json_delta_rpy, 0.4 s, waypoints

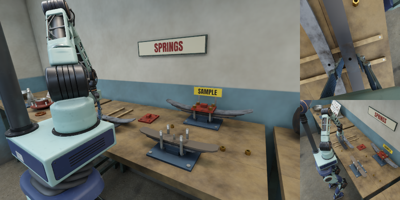R 341 334 43, -1 -1 -100, -100 4 1, 50. Base. Camera -233 -484 431, 79 54 -29, 55 -83 -6

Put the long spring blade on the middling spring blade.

{"arm": {"position": {"x": 8.8, "y": -54.4, "z": 65.6}, "rotation": {"roll": 0.3, "pitch": -0.2, "yaw": 0.0}, "grip": 0.29}, "base": {"forward": 0.0, "left": 0.1, "turn_left": 0.0}}
